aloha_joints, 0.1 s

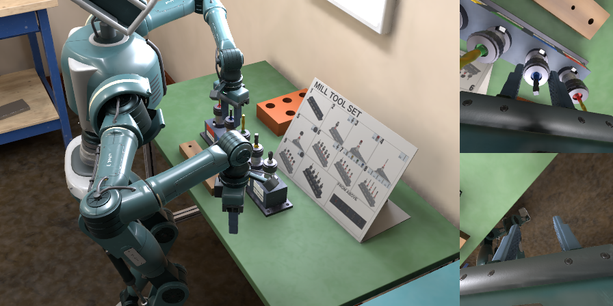R joints 105 108 -95 127 -88 100 37, 262 -450 1031, 0 0 -100, -30 -95 0, 54. L joints 97 26 -105 115 -89 77 -60, 365 55 960, 1 0 -100, -51 86 0, 41. Torso joints 430. Base. Camera 35 -1440 2014, 17 77 -61, 98 -21 0
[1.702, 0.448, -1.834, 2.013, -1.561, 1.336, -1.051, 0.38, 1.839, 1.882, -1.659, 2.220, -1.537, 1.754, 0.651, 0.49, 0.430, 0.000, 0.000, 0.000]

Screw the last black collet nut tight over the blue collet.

[1.699, 0.443, -1.831, 2.012, -1.558, 1.348, -1.212, 0.27, 1.840, 1.883, -1.659, 2.221, -1.537, 1.754, 0.651, 0.49, 0.431, 0.000, 0.000, 0.000]
